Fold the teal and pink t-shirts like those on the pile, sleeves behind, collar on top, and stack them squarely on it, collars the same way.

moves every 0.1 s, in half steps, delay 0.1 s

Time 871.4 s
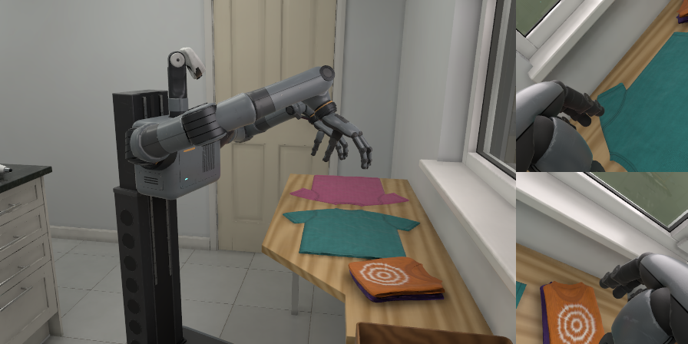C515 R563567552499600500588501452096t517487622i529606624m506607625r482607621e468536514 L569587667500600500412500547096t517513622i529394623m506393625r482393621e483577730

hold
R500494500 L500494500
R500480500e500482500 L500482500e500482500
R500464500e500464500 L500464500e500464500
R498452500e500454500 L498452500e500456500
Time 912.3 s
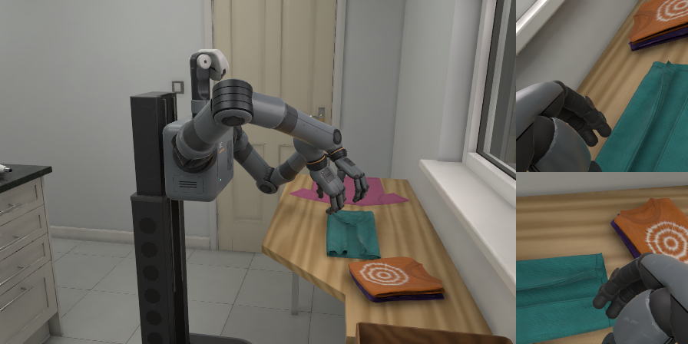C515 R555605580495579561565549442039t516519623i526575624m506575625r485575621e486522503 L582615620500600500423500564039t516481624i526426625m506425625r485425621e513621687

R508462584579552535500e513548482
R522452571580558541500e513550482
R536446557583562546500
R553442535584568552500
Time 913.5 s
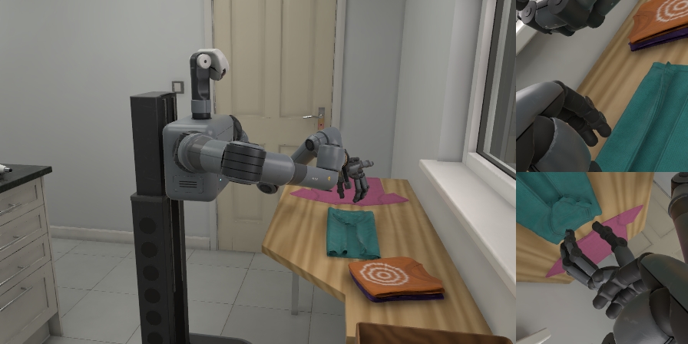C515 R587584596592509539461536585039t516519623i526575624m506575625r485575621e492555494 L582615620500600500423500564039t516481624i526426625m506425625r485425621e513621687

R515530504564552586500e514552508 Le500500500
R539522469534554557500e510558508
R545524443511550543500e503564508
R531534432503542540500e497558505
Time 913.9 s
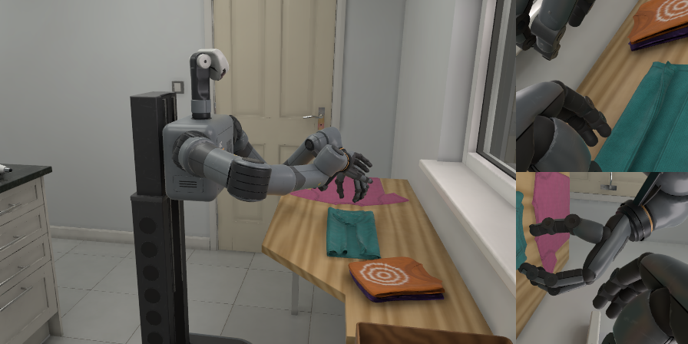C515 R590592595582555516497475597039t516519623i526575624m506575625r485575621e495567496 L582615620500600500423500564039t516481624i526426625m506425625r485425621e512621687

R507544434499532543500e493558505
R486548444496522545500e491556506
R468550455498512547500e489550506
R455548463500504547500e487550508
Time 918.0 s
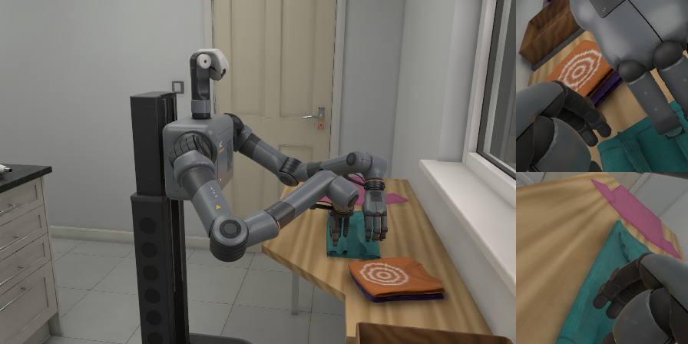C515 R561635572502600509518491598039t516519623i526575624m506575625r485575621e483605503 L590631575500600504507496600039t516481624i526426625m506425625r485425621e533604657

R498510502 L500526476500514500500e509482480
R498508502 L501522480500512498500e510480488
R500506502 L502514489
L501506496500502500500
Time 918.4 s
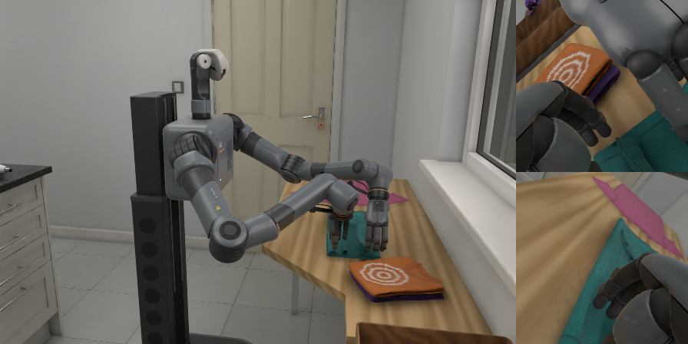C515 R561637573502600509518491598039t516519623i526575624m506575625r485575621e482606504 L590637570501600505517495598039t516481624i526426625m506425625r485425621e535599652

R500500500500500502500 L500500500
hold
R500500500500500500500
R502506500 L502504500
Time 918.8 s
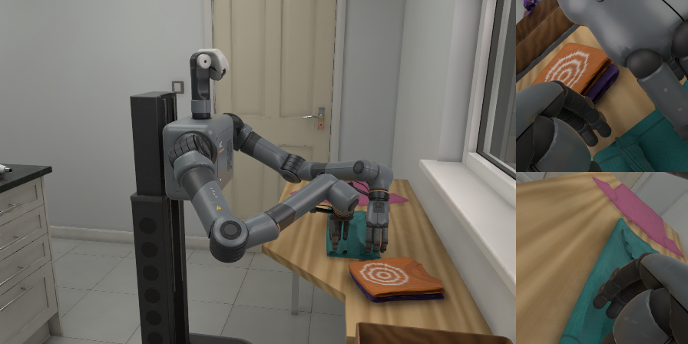C515 R561637573501600509518491598039t516519623i526575624m506575625r485575621e482606504 L591637569501600505517495598039t516481624i526426625m506425625r485425621e535599652

R504514497 L506512499
R505520495 L508516497
R506520497 L506518497
R504514499 L504512499
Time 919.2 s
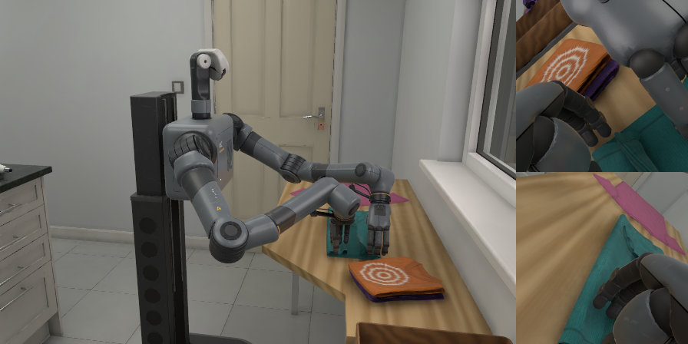C515 R562641572501600509518491598039t516519623i526575624m506575625r485575621e482607504 L592640569501600505517495598039t516481624i526426625m506425625r485425621e535599651

hold
hold
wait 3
L500500502
hold
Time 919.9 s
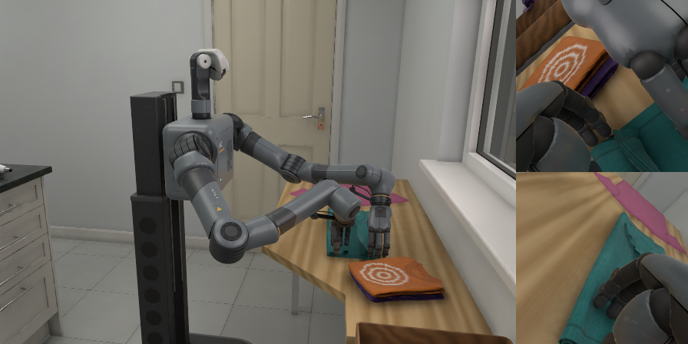C515 R563642572501600509518491598039t516519623i526575624m506575625r485575621e482607505 L592641569501600505517495598039t516481624i526426625m506425625r485425621e535599650

L500500502
hold
R500498502
R500500502
R498502502 L500504502
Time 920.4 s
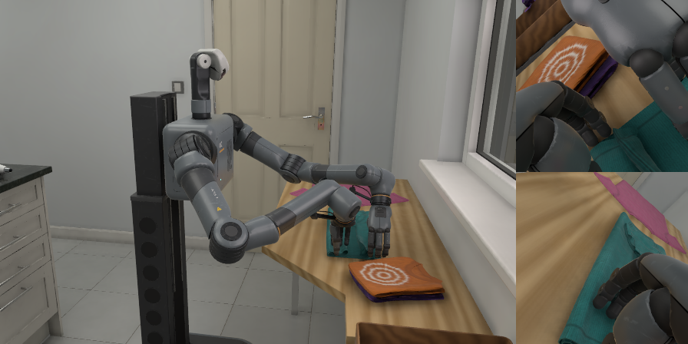C515 R563642572501600509518491598039t516519623i526575624m506575625r485575621e482607505 L592641569501600505517495598039t516481624i526426625m506425625r485425621e535599650

R498506500 L500506502
R500506500 L500506500
R500506502 L500506500
R500506502 L500506500
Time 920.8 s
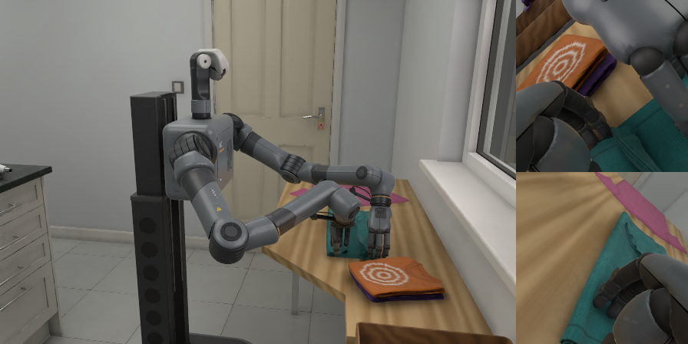C515 R563643572501600509518491598039t516519623i526575624m506575625r485575621e482608505 L592642570501600505517495598039t516481624i526426625m506425625r485425621e534599650

R500508500 L498506500
R500508500 L498506500t501500500
R500508500t501499500 L500506500i500499500
R500508500500498500500 L500506500t501500500
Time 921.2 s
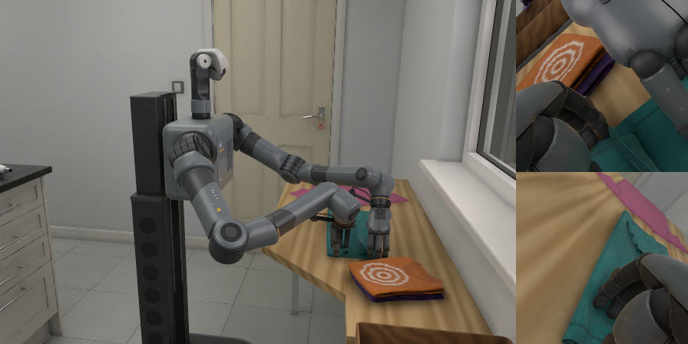C515 R563644572501600509518491598039t516519623i526575624m506575625r485575621e482608505 L592643570501600505517495598039t516481623i526426624m506425624r485425621e534599650

hold
R500506500500500500500 L500506502
hold
Rt500499501 Lm500501500
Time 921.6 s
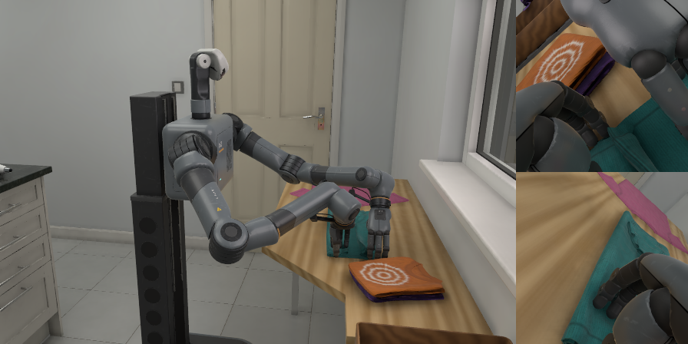C515 R563644572502600509517491598039t517519623i526575624m506575625r485575621e482608505 L592643570501600505517495598040t517482623i526425624m506425624r485425621e534599650

hold
Rr500498500 Lt500499500r500502500
R500506502t501512498i499493499m500496499r500495500 L502506502t501487498i500506499m500503499r500505500
R501508504t502525493i499486497m500492498r500495500 L503506504t502475494i499513498m500507499
R501506506t504537487i498479495m500488497r500496500 L501508506t504463487i498521495m500511497r500504500
R503502504t504533486i498480494m500488497r500495500 L501506506t504466486i498520494m500512497r500504500
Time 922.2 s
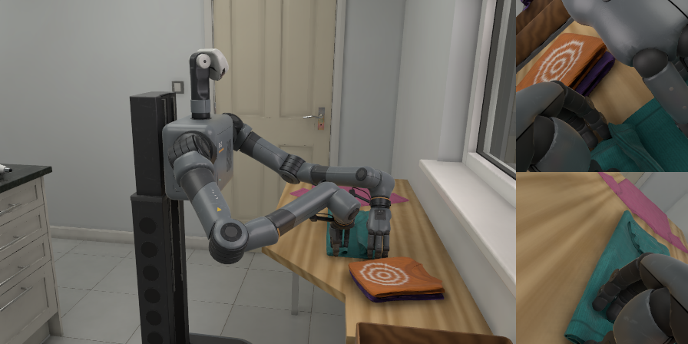C515 R562644573502600508517491598025t517529622i526569624m506572624r485571621e482608505 L592643570501600505517495598026t517472622i526430624m506428624r485429621e534599650

R503502504t503519492i499486496m500491498r501494500 L501504506t503479491i499515496m500510498r501506500
R501504504t502512495m500493499r501494500 Lt502486495r501506500
R501504504t502510496i499489497r500495500 L501504504t501488496i499513497m500507499r501506500
R501504504t501509497i499489497m500493499r500495500 L503506506t501489496r500505500
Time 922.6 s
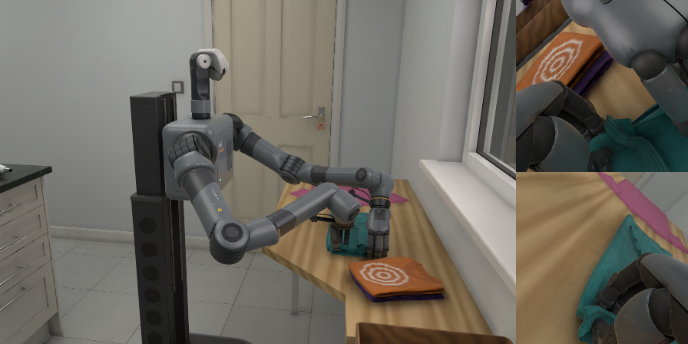C515 R563645574502600509517491598001t518545618i525562623m506564623r486565621e483608506 L592643571501600505517495598002t519456618i525438623m506436623r486435621e534600651

R501506506t501507498i499490497m500494499 L503508508t501491497i499511497m500506499r500505500
R501506506t502513495i499487496m500493498r500497500 L504508510i499512497m500507499
R503506506t502515494i499486496m500493498r500497500 L504508510i499511497
R503506506t503521490i499483494m500491497 L503508508t502483493i499516495m500509497r500502500
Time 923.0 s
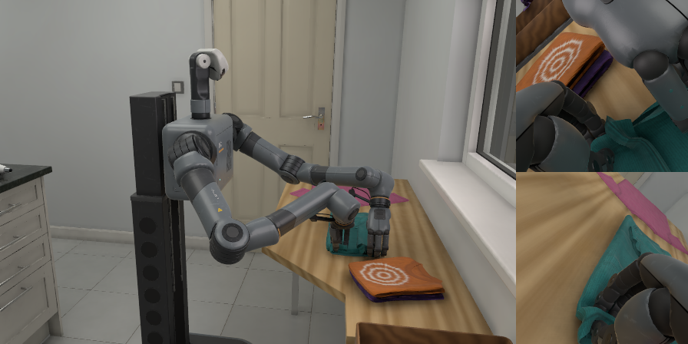C515 R563645575502600509517491598001t518544619i525561623m506562623r486560621e483609506 L593643571501600504517495598002t518457619i525438624m506437624r486441621e534600652

R501508506t504524487i498481492m500490496r500497500 L501508508t502478490i499518493m500510496r500502500
R501508506t504525487i498480492m500489496 L501508508502498500500t503474486i498521491m500511495
L503508508t503474485i498522490m500512495r500502500
R501508506t504525486i498479491r500498500 L503510508t504473485m500513495
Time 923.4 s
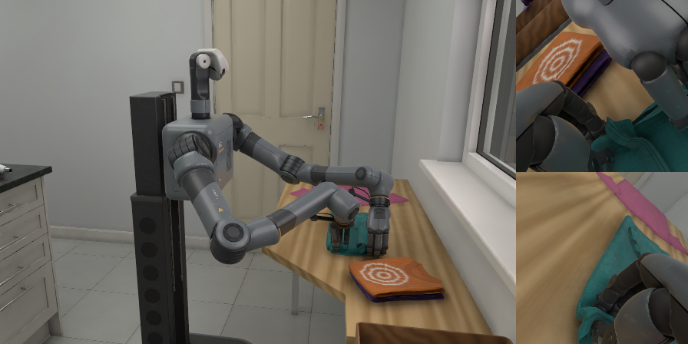C515 R563645576502600509517491598000t518544619i525560624m506561624r486558621e483609507 L593643572501600505517495598001t518456620i525439624m506438624r487443621e534601653

R501508506t504526485m500488495r500498500 L503508508i498523490
Rt504527485i498478490r500498500 L503508508r500501500
R501508504 Lm500514494
Rm500488495 Li498524490r500501500
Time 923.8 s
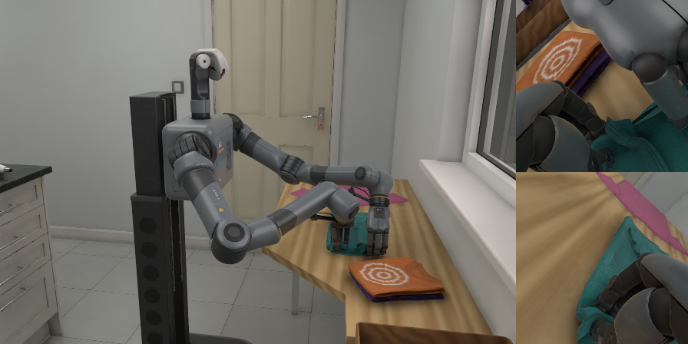C515 R563644576502600509517491598000t518544619i525560624m506560624r487556622e484609507 L593643573501600505517495598001t518456620i525438625m506438625r487444621e534601653

Rr500499499
R500508500 Lt504473485
Lr500501500
Rr500499500 Lt504472484
Lm500514494
Li498525489
hold
R500508500
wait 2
R501502504498500502500 L503504508
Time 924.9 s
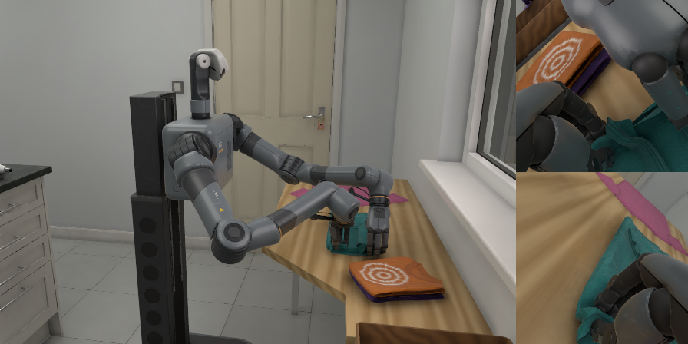C515 R563644577502600509517491598000t518544620i525560624m506560624r487555621e484609507 L593643573501600505517495598001t518456620i525439625m506438625r487446621e534601653

R501496508 L504498511
R502490512 L506490513
R504482513498500500500 L504484513m500514494
R502478514 L502478514498502500500r500501500
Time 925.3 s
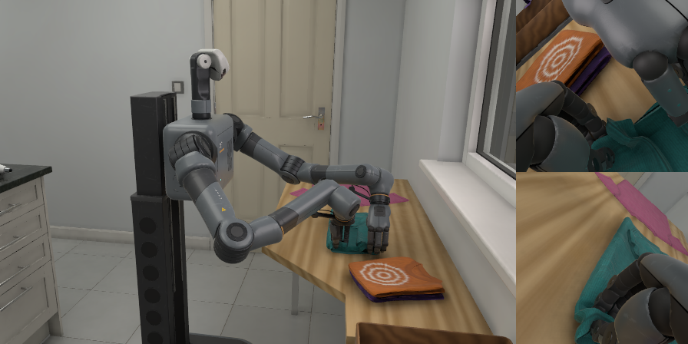C515 R564643578501600508517492598000t518544620i525560624m506560624r487555621e485609507 L594642575501600505516495599000t518456620i525439625m506439625r487446621e534601655

R503478516498500500500m500487494 L503478516
R503478518496500501500 L505478515
R503476520 L505476517
R503474520498500500500 L505474519498500502500
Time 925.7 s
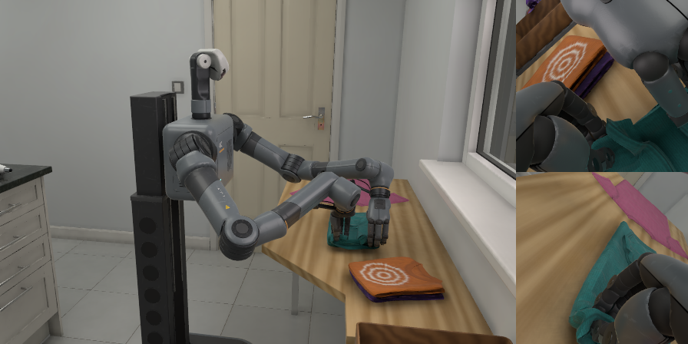C515 R564638582501600506517494598000t518544620i525560624m506560624r487555621e488607509 L594637579501600504517496598000t518456620i525439625m506439625r487447621e535600657

R506472521498500500500 L506472521t504471484
R506472523496500503500 L506472523498500500500
R506472525496500503500 L506472525498500500500
R505472528496500501500 L507472529496500501500m500515494
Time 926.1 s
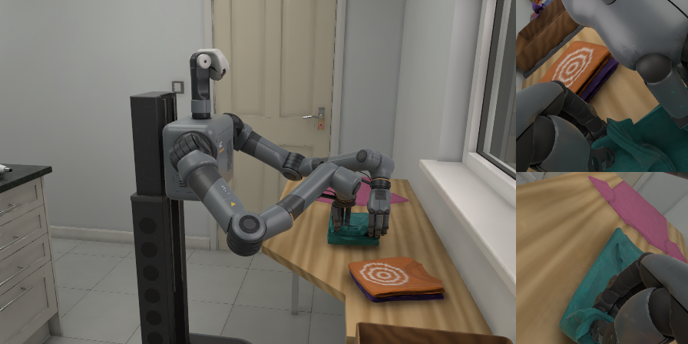C515 R565632587500600504517496598000t518544620i525560624m506560624r487555621e493605511 L595630583500600503517497598000t518455620i525439625m506439625r487447621e536599661

R505470530496500501500 L507470529m500515493
R505468532496500501500 L507470531496500501500i498526489
R506468535496500501500 L508468533496500503500t504471483
R508466535496500501500 L508466535496500503500r500501500
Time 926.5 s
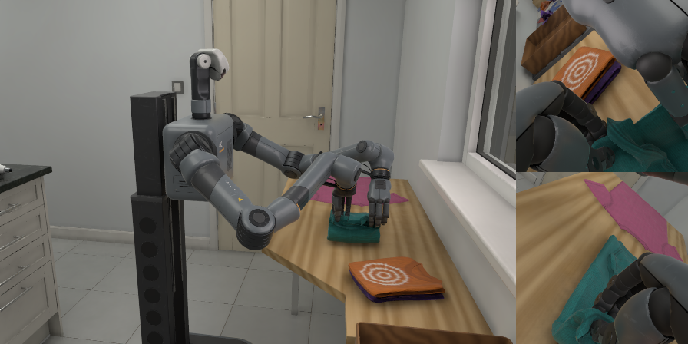C515 R567625593499600501517499599000t518544620i525560624m506560624r487555621e499602514 L596624590500600500517500599000t518456621i525439625m506439626r487447621e536599665

R508462537494500501500 L508464537494500501500m500515493
R509462539494500501500r500499500 L509462539492500501500i498526488
R509462541494500501500 L511462543492500501500
R509466543494500501500 L511466543492500501500
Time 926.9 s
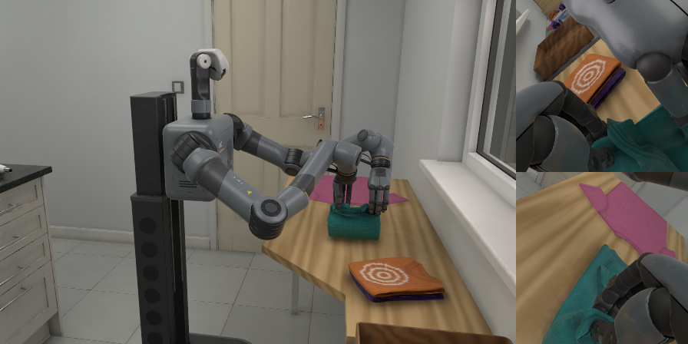C515 R569617601498600497517504598000t518544620i525560624m506560624r487555621e507598520 L598616598499600495517505598000t518456621i525439625m506439626r487448621e537597670

R509470543494500501500 L509470543492500503500
R509478543494500501500 L511478543492500503500
R509486543494500499500 L511486541490500502500
R509494543494500501500t504528485 L509496543490500502500
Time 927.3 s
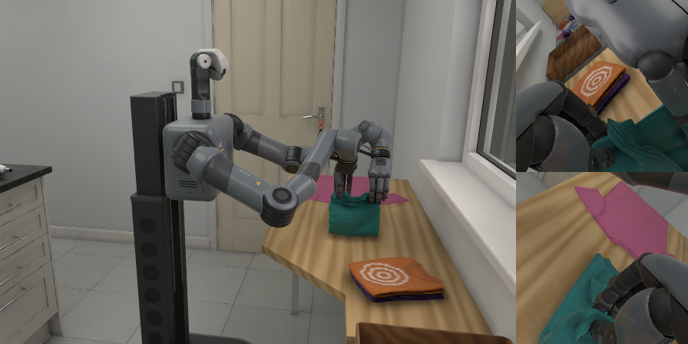C515 R571611611498600492517509598000t518544620i525560624m506560624r487554621e514592528 L600610607498599488517512598000t518456621i525439625m506439626r487448621e536596675

R508504543494500501500 L509504543492500501500
R509510543496500501500i498477490 L512510545492500501500
R509516543496500501500t505528484 L512516545490500504500
R509520541494500499500r500499500 L509520541490500504500
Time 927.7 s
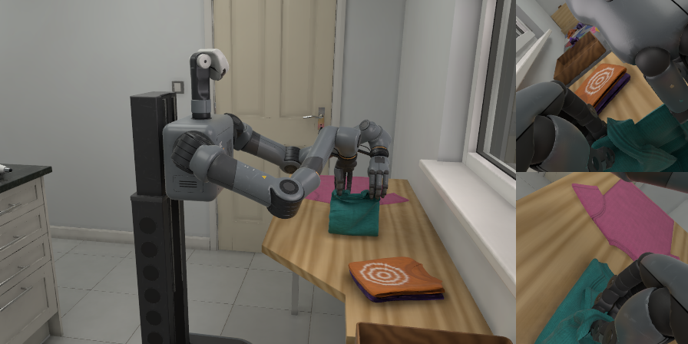C515 R573612620497599488517513598000t517544620i525560624m506560624r487554621e519589536 L602611617497598482517519597000t518456621i525439625m506439626r487448621e535598680

R509524541494500499500m500487495 L509524543492500501500
R507524541494500501500 L509526541492500501500
R507524539494500501500 L509524539492500501500
R506524537496500501500i498477490m500486494 L508524537492500501500
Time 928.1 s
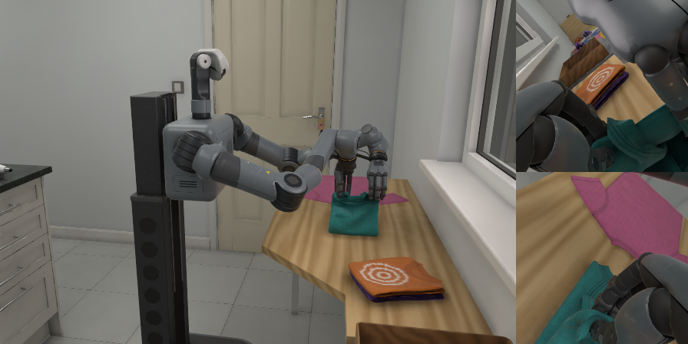C515 R574618629496598482517518597000t517544620i525560624m506560625r487554621e521588545 L604616626495597475516526595000t518455621i525439625m506439626r487448621e532600684

R508522533496500501500 L508522535492500501500
R507520531i498476490 L507522531494500501500
R507520529498500498500t505530483r500499500 L507520531496500501500
R505520528496500499500i498476489 L507520529496500501500
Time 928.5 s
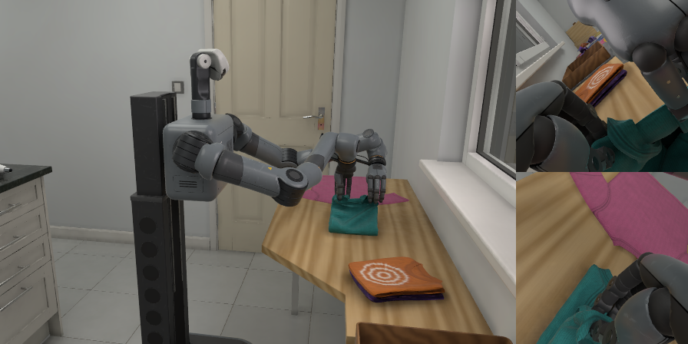C515 R576623636495598480517521596000t517544621i525559625m506559625r487553621e523587553 L606621633494595470516531594000t518455620i525439625m506439626r487448621e531601686

R505520528496500501500m500486494r500498500 L507520527496500501500
R504520526 L506520525496500501500
R504520524498500500500i498476489 L506520525496500501500
R504518522 L504518524496500501500
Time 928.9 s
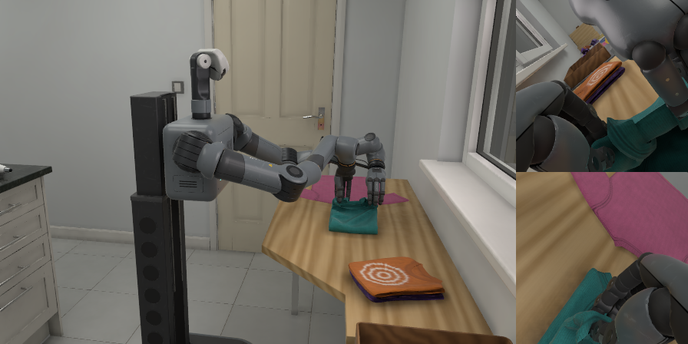C515 R577627642495597477517523596000t517543621i525559625m506559625r487552621e523586560 L607625639494594466516534593000t518455620i525439626m506439626r487448621e531600687

R503518520498500500500m500486493 L504516522496500501500
R503518518498500500500t506531482 L503518520496500501500
R503516518498500498500 L505516515
R503514516498500498500 L504514513498500500500
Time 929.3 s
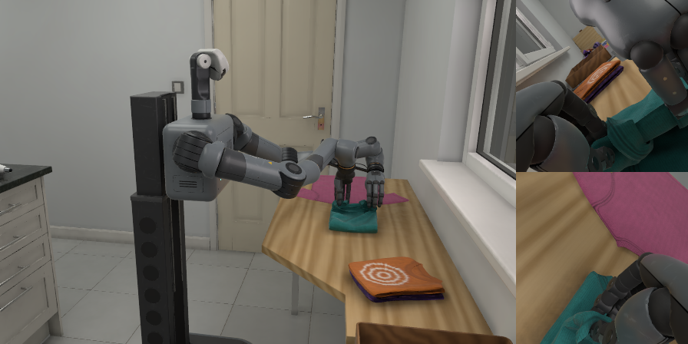C515 R578631646495597475517525595000t517543621i525559625m506559625r487552621e523585566 L608629644493593463516537591000t518455620i525439626m506439626r487448621e531600688

R502514512498500500500e503488516 L504514513
R502512510e504486511 L502514512
R504510510e504486510 L502510510498500500500
R501506506500500500500 L501506506
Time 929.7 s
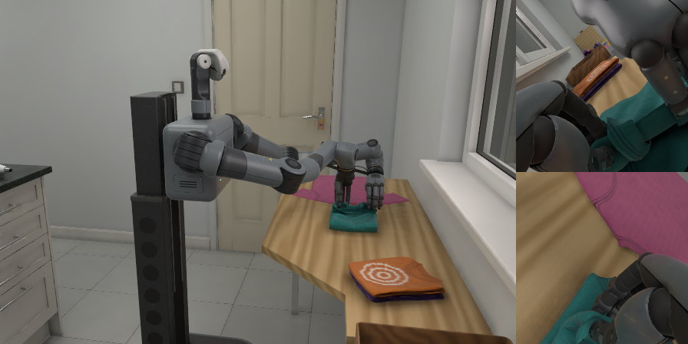C515 R579634649495596474516526595000t517543621i525559625m506559625r487552621e523583570 L608632646493592462516538591000t518455620i525439626m506439626r487448621e531599687

R500502502 L501502504
L500500500
hold
hold
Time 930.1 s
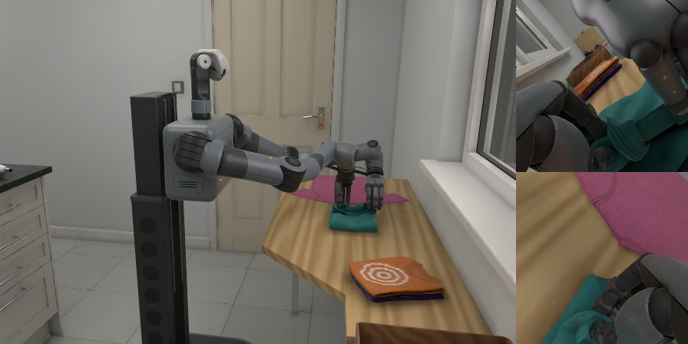C515 R579635650495596474517526595000t517543621i525559625m506559625r487552621e523582571 L609633647493592462516539591000t518455620i525439626m506439626r487448621e532599687

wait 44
R498500500 L500500502502500500500
R498500502502500500500t504524488i498481492m500489495r500501500e503494495 L500500502504500499500t502478489i498521491m500513494r500498500
Rt501506498i499493497m500497498r499506500 L498500502504500499500t500496498i499510496m500505497r499494500
R500500502504500499500t500493502i500500499m500500499r499508500 L498502502504500499500t499509503i500502499m500502499r499492500
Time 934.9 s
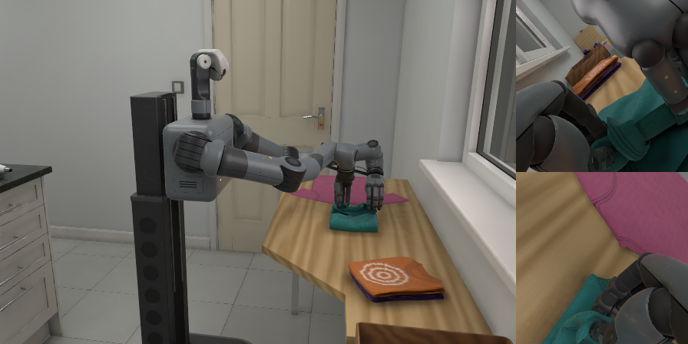C515 R579635650495597475517526595000t517543621i525559625m506559625r487552621e523582570 L609633647493593463516537591000t518455620i525439626m506439626r487448621e532599687

R499500504504500499500t500486502i501506499m500506499r499511500 L501502504504500499500t498516503i500497499m500497499r499489500
R499500504504500499500t500489502i500502500m500502499r500504500 L501500504504500499500t498513503i500499499m500499499r500496500
R499500506504500499500t500487501i501507500m500506500r499507500 L501500506506500497500t499515501i501493500m500494499r499493500
R501500506506500497500t500495501i500503501m500502501r500503500 L501502506506500497500t500504500i500498500m500498500r500499500
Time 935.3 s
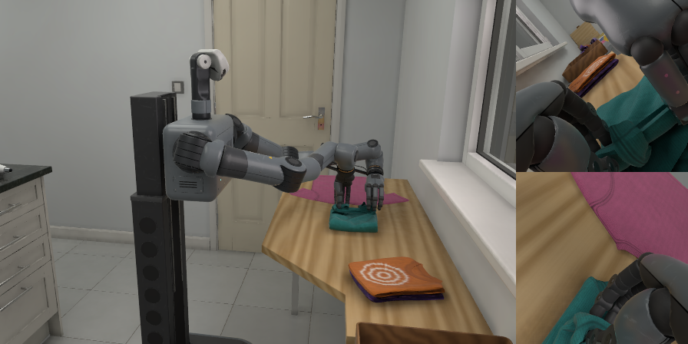C515 R579635651495597477517523596013t517533623i525562624m506562624r486562621e523582569 L609633648494594466516535592014t517468624i525438624m506438625r486437621e531599688

R501500508506500497500t500495500i500505500m500505500r499506500 L501502508506500499500t500504499i500495500m500495500r500495500
R504500510506500499500t500499500m500503500r500503500e502492500 L502500510506500499500t500499499i500498500m500498500
R502502514506500499500t500498500i500503500m500504500r500504500e505486503 L502500514506500499500t500502500i500496500m500496500r500496500
R503500516508500499500m500502500e505490505 L503500518506500499500m500497500r500496500
